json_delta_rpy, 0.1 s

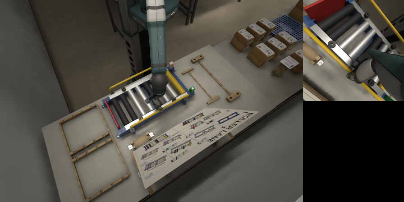R 559 -400 123, 59 -10 -80, -79 13 -60, 7, tips 16 34 124, 21 56 126, 4 56 125. Base. Camera 785 -641 902, -34 28 -90, 68 74 -3

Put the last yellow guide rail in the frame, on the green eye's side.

{"arm": {"grip": 0.00, "thumb": {"thumb_x": -0.5, "thumb_y": -4.6, "thumb_z": 1.0}, "index": {"index_x": 0.1, "index_y": 3.5, "index_z": 1.0}, "middle": {"middle_x": -0.1, "middle_y": 2.5, "middle_z": 1.0}}}
